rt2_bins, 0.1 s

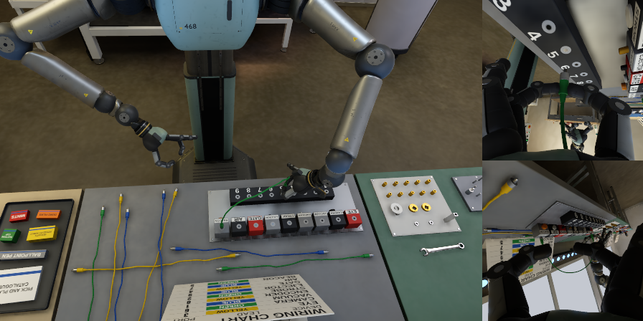R 348 -138 143, 40 67 -62, -74 64 21, 28, tips 0 -24 129, 23 101 131, 0 22 131, -23 101 131. L 466 247 100, -34 -43 -84, 82 -57 -3, 7, tips 0 14 129, 23 -78 145, 0 -10 131, -23 -86 142. Base. Camera 979 -16 1049, -55 10 -83, 10 99 5

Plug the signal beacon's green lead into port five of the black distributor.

0 129 119 126 118 134 119 200 128 128 128 128 128 128 128 128 128 128 128 128 128 128 128 128 128 128 255 128 128 128 128 128 128 128 128 128 128 128 128 128 128 128
